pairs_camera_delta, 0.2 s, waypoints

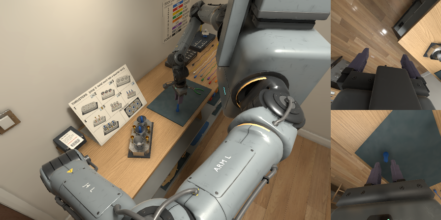R 83 -63 1190, -1 67 74, -43 -67 61, 30. L -223 330 620, 0 67 74, 7 -74 67, 94. Base. Camera 951, 0 -67 -74

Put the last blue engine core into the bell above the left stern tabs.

R: position x=-1 y=+1 z=+1 rotation rx=+0.1 ry=+0.3 rz=-0.2 | L: position x=+0 y=+0 z=+0 rotation rx=+0.1 ry=+0.0 rz=+0.0 | base forward=+0 left=+0 turn_left=+0.0
